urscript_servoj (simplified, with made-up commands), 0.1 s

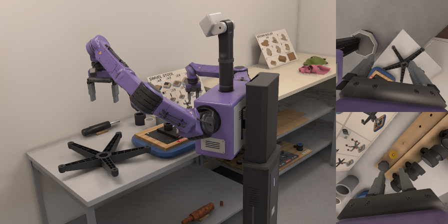R joints 94 75 84 68 58 108 14, 503 -582 816, 0 1 -100, -82 -57 0, 40. L joints 160 52 49 87 4 -145 4, 440 344 1134, 0 0 -100, 98 17 0, 94. Torso joints 612. Base. Camera -543 1492 1600, 48 -81 -34, -87 -49 -6
right: servoj([1.6443, 1.3025, 1.4636, 1.1926, 1.0111, 1.8801, 0.2478])
right: rq_move(147)
left: servoj([2.7865, 0.9097, 0.8589, 1.5167, 0.0702, -2.5240, 0.0746])
left: rq_move(0)
set_torso([0.612])
set_base([0.000, 0.000, 0.0000])

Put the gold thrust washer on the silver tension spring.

right: servoj([1.5402, 1.2254, 1.4483, 0.9997, 1.1151, 1.7250, 0.1202])
left: servoj([2.7870, 0.9097, 0.8582, 1.5168, 0.0711, -2.5247, 0.0749])
set_base([0.000, 0.000, -0.0001])
